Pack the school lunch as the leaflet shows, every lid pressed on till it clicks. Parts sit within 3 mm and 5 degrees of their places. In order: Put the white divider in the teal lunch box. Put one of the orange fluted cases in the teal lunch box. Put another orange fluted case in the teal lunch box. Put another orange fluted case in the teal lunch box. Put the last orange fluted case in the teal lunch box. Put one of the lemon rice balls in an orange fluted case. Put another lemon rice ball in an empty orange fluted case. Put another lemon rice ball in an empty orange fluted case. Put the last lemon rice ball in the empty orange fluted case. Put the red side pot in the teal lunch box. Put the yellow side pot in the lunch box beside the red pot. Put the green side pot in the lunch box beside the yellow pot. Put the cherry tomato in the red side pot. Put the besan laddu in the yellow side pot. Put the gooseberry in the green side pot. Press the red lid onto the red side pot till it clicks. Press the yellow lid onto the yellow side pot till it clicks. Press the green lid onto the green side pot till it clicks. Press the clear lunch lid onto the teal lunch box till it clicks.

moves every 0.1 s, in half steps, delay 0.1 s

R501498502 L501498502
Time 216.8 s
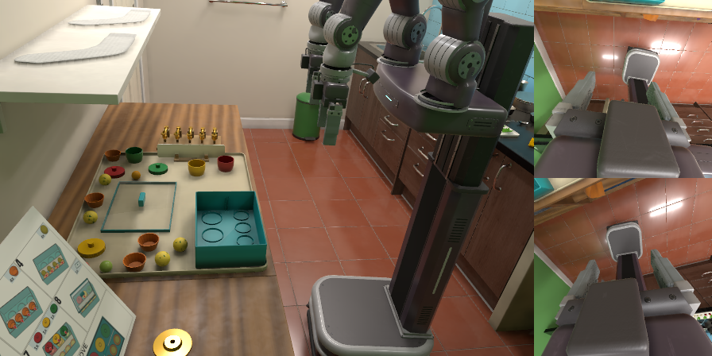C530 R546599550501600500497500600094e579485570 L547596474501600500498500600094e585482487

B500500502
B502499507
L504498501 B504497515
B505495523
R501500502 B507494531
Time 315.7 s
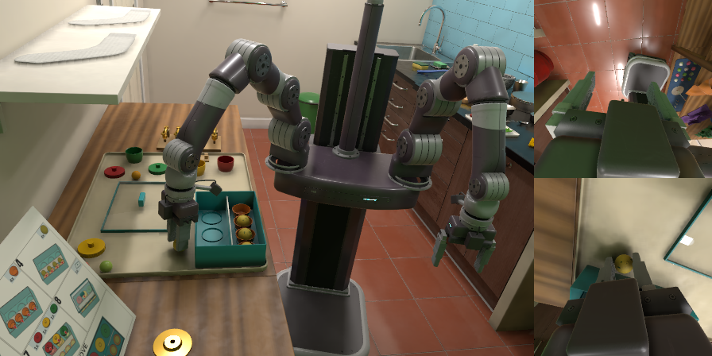C530 R463663448495600493437502578034e498561493 L635666448500600501401500512094e629552487

hold
hold
R502484501
R502458501
R505430507499498502500
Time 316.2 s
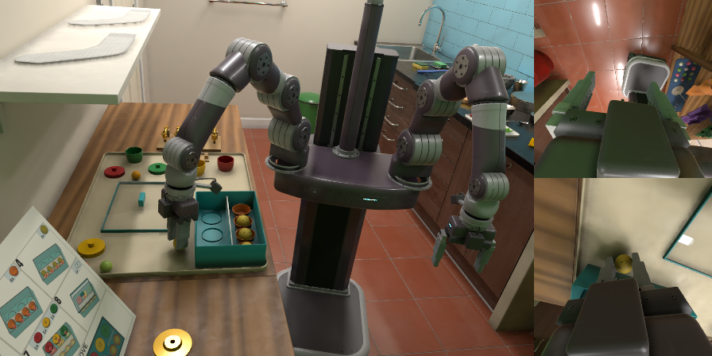C530 R463661448495600493437502578032e498560493 L635666447500600501401500512094e629552487

R514410516499494502500
R531412532500488500500
R547428549501482498500
R559458564501476498500
R566484572501472498500
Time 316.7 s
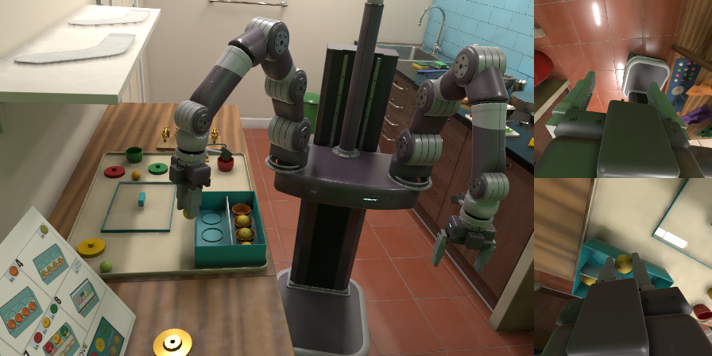C530 R471641457495600492428502569032e510548508 L635666448500600501401500512094e629552487

R571500577501470498500
R574506579503468499500
R574508579503470499500
R569508576500470500500
R562508568501474498500
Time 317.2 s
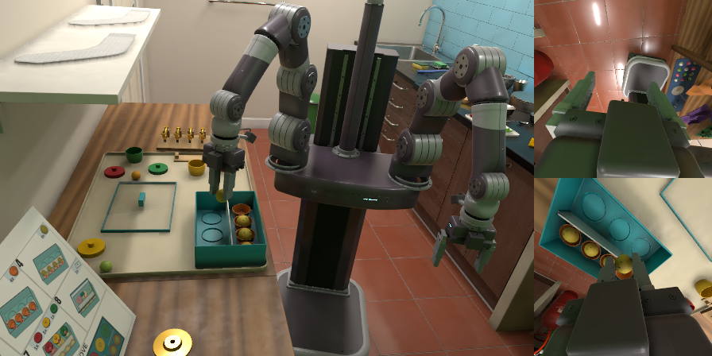C530 R489643477497599490412502548032e523543525 L635666448500600501401500512094e629552487

R552506556503478499500
R538504540503484499500
R526502529501490498500
R516502517501494498500
hold
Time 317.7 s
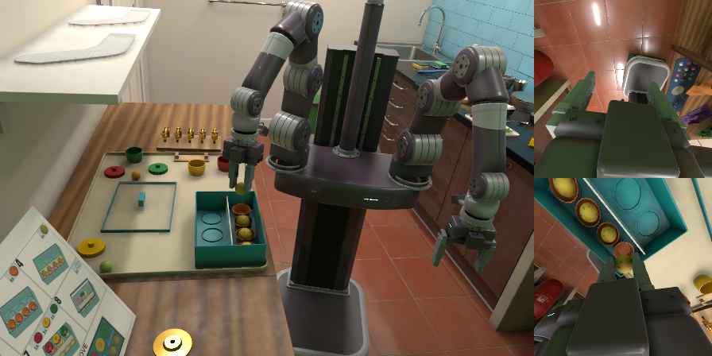C530 R498644486499600491407502536032e530542533 L635666448500600501401500512094e629552487

hold
R499498502
hold
hold
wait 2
R500520500
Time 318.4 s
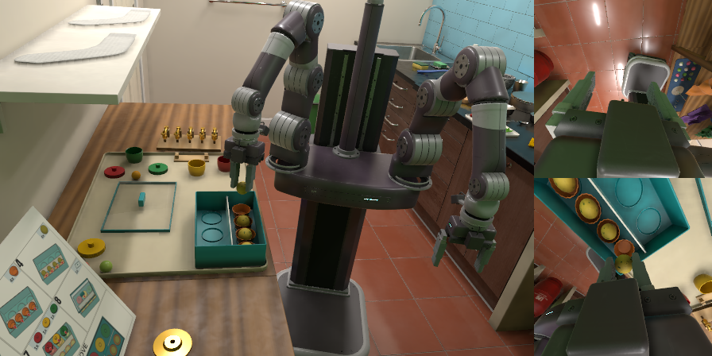C530 R498644487499600491407502536032e530542534 L635666448500600501401500512094e629552487

R501542498
R502554501
R502554501
R501546503e471506460
R499536502
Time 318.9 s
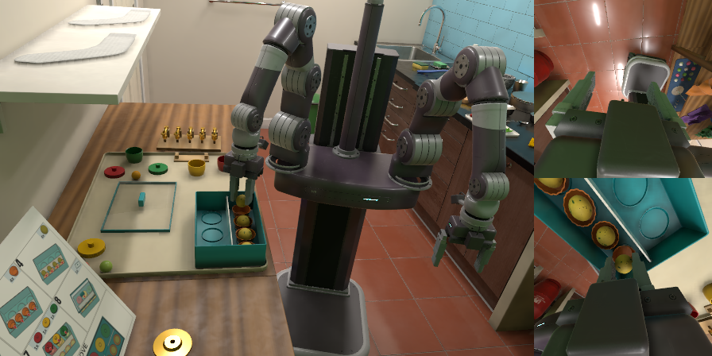C530 R499656486499600491407502536032e525543526 L635666448500600501401500512094e629552487

R499526502
R500518500
R500508500
hold
R501498503
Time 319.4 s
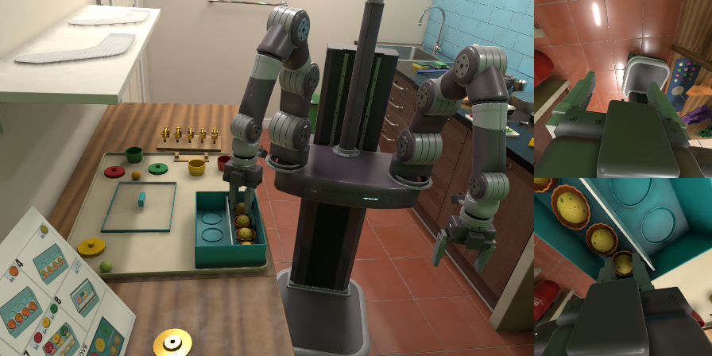C530 R498661486499600491407502536032e520545520 L635666448500600501401500512094e629552486

hold
R499498502500500500505
hold
hold
hold
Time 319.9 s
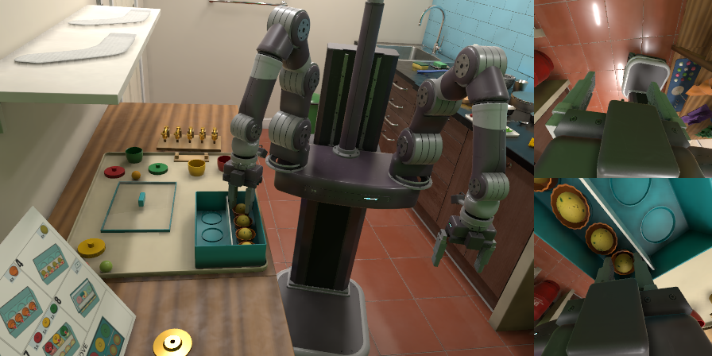C530 R498661486499600491407502536037e520545521 L635666448500600501401500512094e629552486

R502494501
R502472501
R499448502
R491430513500496500500
R478428529502494501500
R458454555502488501500
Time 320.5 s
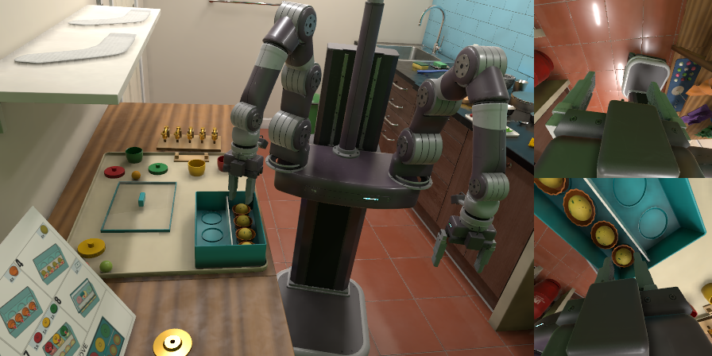C530 R497650488499600491406502534037e528542531 L635666448500600501401500512094e629552486

R441486575504482500500
R431504586506480501500
R431508586506480501500
R436510591506480501500
R443510594505480503500
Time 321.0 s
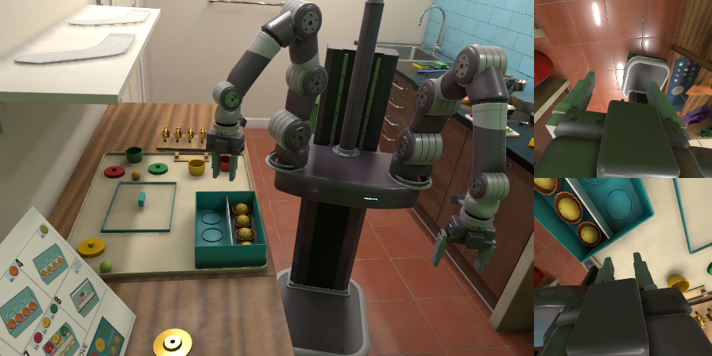C530 R482647507501600493402502519037e526542531 L635666448500600501401500512094e629552486

R460512601507478504500
R481512607508476502500
R502512609508478502500
R519510608506480501500
R526510603506480501500
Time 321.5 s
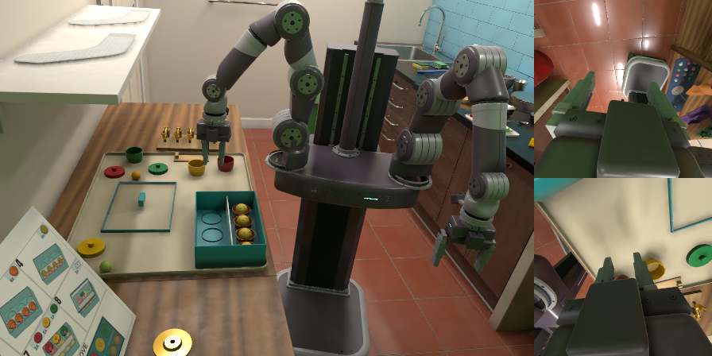C530 R476650532501600496400501500037e523542534 L635666448500600501401500512094e629552486

R526508594506482501500
R521508578506484501500
R517506563506488501500
R512504547504492500500
R509502531504494500500
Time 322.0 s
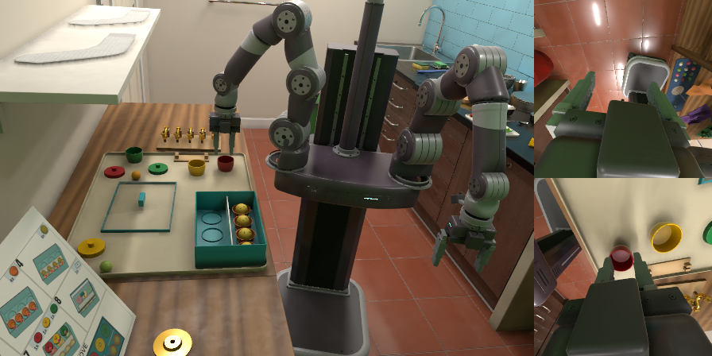C530 R481652552500600498401500487037e523543536 L635666448500600501401500512094e629552486

R503502515503496499500
R502500505
hold
hold
hold
R500500500500500500463
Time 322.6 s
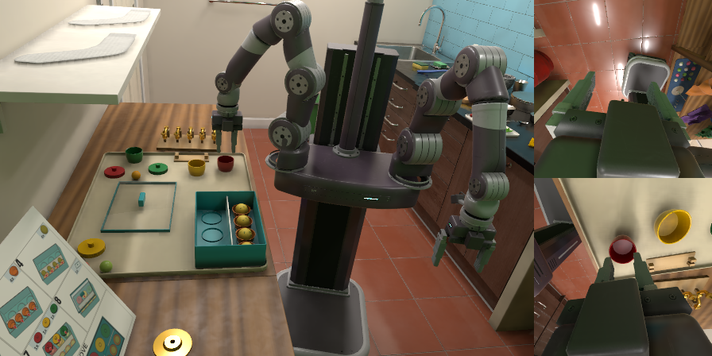C530 R482652555500600500401500484037e522543536 L635666448500600501401500512094e629552486

hold
hold
hold
R503508499
R504528497
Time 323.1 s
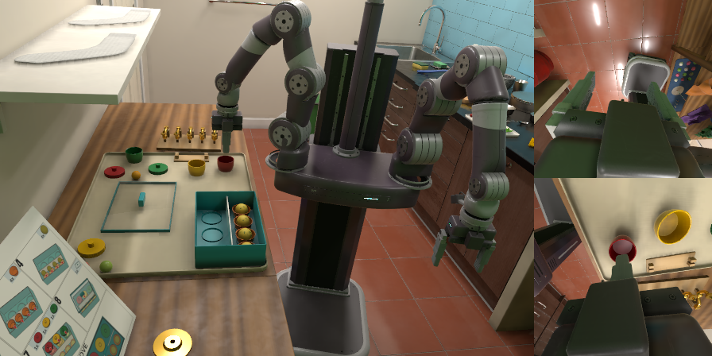C530 R482652555500600500401500484000e522543536 L635666448500600501401500512094e629552486

R502540496
R501542498
R500534500502500501500
R500524500
R500512500
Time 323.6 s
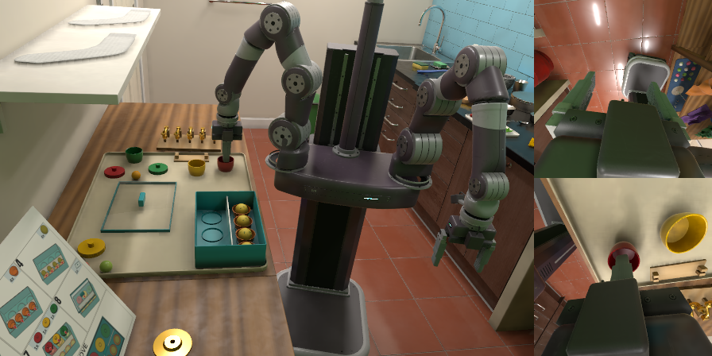C530 R482661555500600500401500484000e515545540 L635666448500600501401500512094e629552486

hold
R502500501
hold
hold
R500500500500500500521
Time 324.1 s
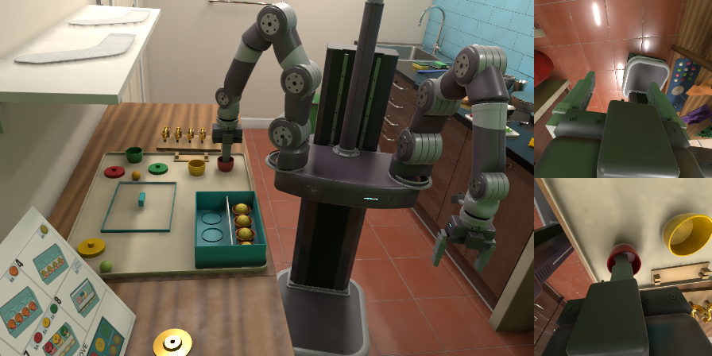C530 R482663555500600500401500484000e513546540 L635666448500600501401500512094e629552486

hold
hold
hold
R500484500
R499456497
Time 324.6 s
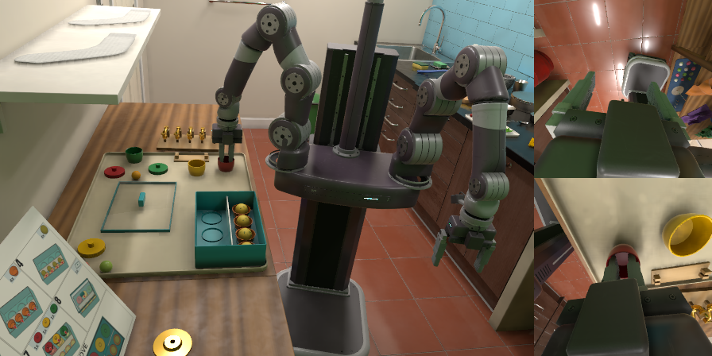C530 R482663555500600500401500484019e514545540 L635666448500600501401500512094e629552486

R490442477
R474448442
R461460415
R459468400498500499500
R467474393
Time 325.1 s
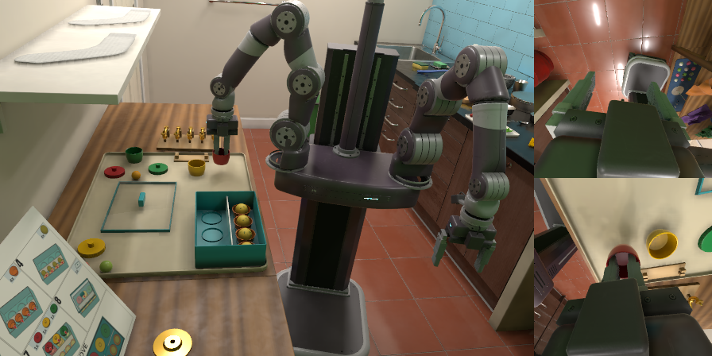C530 R478652545500600501401500484019e522543535 L635666448500600501401500512094e629552486

R481476389
R498480386
R509480386496500500500
R516480385
R518480386
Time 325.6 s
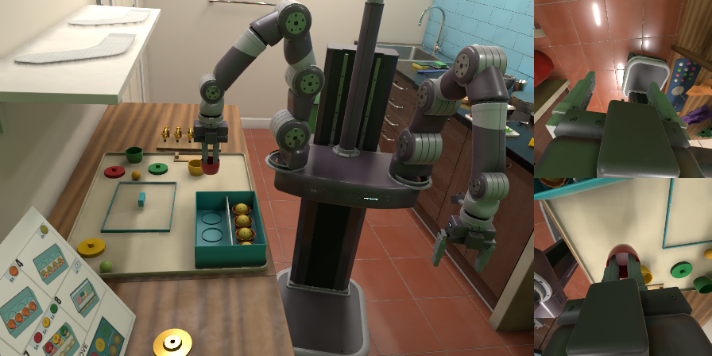C530 R474646517500600502401500485019e522542531 L635666448500600501401500512094e629552486

R518484386
R517486387
R518488386
R520494387
R520500387
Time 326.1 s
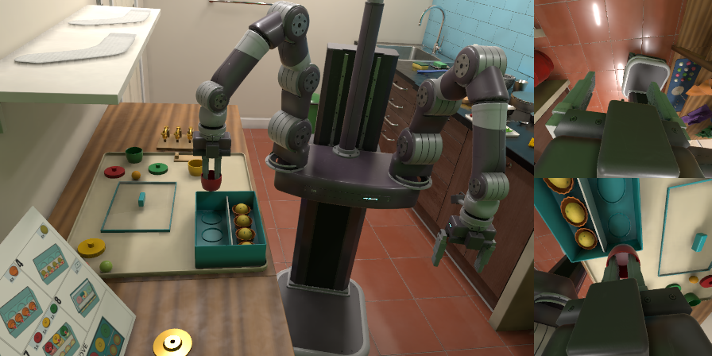C530 R478642488500600502401500485019e519543524 L635666448500600501401500512094e629552486

R520504387
R519508388
R518510395
R516508407
R514506424
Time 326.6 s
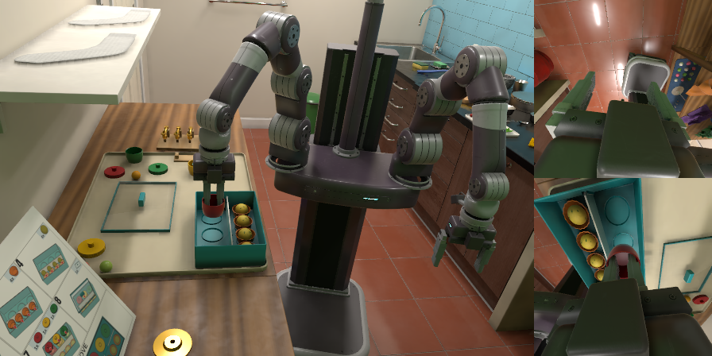C530 R483643457500600502401500485019e513549504 L635666447500600501401500512094e629552486

R510504445
R506502462
R505502478
hold
R501498498
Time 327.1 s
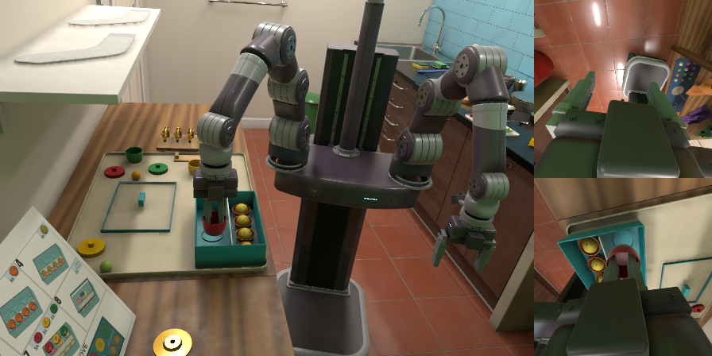C530 R485644446500600501401500485019e512551498 L635666448500600501401500512094e629552486

hold
hold
hold
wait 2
R499520502e496516498 Le497508510
R498544504
